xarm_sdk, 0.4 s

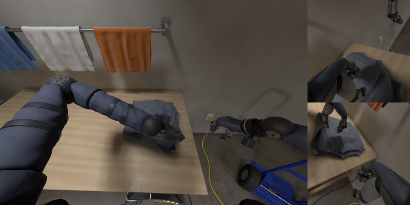R 381 -323 939, 0 0 -100, 86 52 0, 26, tips 15 26 124, 21 67 125, 4 68 125, -12 68 121, -27 70 109. L 414 -56 926, 4 -2 -100, -89 44 -5, 34, tips 15 -22 124, 21 -71 125, 4 -71 125, -12 -72 121, -27 -74 109. Base. Head 0 46. Camera 131 -1 1423, 70 0 -72, 0 -100 0
right.set_servo_cartesian([380.5, -322.8, 939.2, 179.9, 0.1, 121.1])
right.set_gripper_position(232)
right.move_thumb(14.9, 26.2, 124.5)
right.move_index(21.0, 67.2, 125.2)
right.move_middle(3.8, 67.6, 125.1)
right.move_ring(-12.5, 67.7, 121.3)
right.move_little(-27.4, 69.9, 109.5)
left.set_servo_cartesian([414.4, -56.4, 925.6, -177.3, 0.0, -116.4])
left.set_gripper_position(301)
left.move_thumb(15.0, -22.3, 124.1)
left.move_index(21.1, -71.3, 125.2)
left.move_middle(3.9, -71.1, 125.0)
left.move_ring(-12.4, -71.8, 121.2)
left.move_little(-27.2, -74.1, 108.9)
base.move(0.0, 0.0, 0.0)
head.move(0.0, 45.9)

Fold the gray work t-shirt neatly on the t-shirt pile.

right.set_servo_cartesian([346.5, -316.9, 911.4, 180.3, -0.1, 123.1])
right.set_gripper_position(234)
right.move_thumb(15.0, 25.8, 124.5)
right.move_index(21.0, 67.1, 125.3)
right.move_middle(3.9, 67.3, 125.4)
right.move_ring(-12.5, 68.2, 121.3)
right.move_little(-27.3, 70.4, 109.5)
left.set_servo_cartesian([417.2, -94.8, 890.6, -177.1, -0.1, -116.4])
left.set_gripper_position(300)
left.move_thumb(15.1, -22.0, 124.2)
left.move_index(21.1, -71.0, 125.2)
left.move_ring(-12.4, -71.7, 121.2)
left.move_little(-27.0, -74.0, 108.9)
